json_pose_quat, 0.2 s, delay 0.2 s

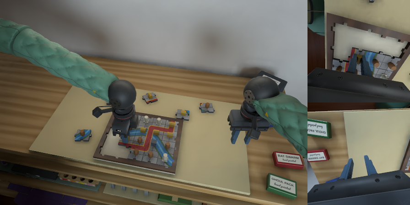R 615 -472 95, 0 0 -100, -26 96 0, 34. L 557 -91 39, 0 0 -100, 100 7 -1, 13. Camera 77 -316 733, 69 18 -70, 27 -96 2
{"right": {"position": [0.615, -0.472, 0.095], "rotation": [0.002, 0.133, -0.991, 0.001], "gripper": 0.034}, "left": {"position": [0.557, -0.091, 0.039], "rotation": [0.001, -0.682, -0.732, 0.003], "gripper": 0.013}}

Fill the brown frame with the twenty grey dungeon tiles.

{"right": {"position": [0.615, -0.472, 0.096]}, "left": {"position": [0.556, -0.091, 0.039], "gripper": 0.028}}
